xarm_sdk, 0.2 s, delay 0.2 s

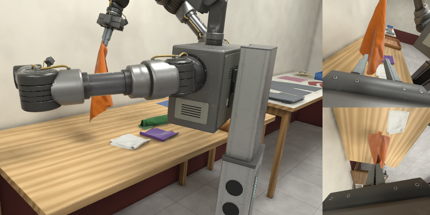R 543 -2 1235, 7 37 -93, -99 -12 -12, 2. L 538 173 1070, -12 -97 -20, -99 12 0, 46. Base. Camera -280 1061 1346, 42 -86 -28, -89 -46 7
right.set_servo_cartesian([542.8, -2.3, 1234.8, -172.7, 20.8, -80.6])
right.set_gripper_position(14)
left.set_servo_cartesian([538.0, 173.0, 1070.4, -178.6, -78.3, -98.2])
left.set_gripper_position(358)
base.move(0.0, 0.0, 0.0)

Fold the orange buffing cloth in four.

right.set_servo_cartesian([542.9, -2.5, 1234.8, -172.7, 20.8, -80.6])
right.set_gripper_position(38)
left.set_servo_cartesian([536.2, 198.4, 1023.0, -177.7, -83.9, -99.1])
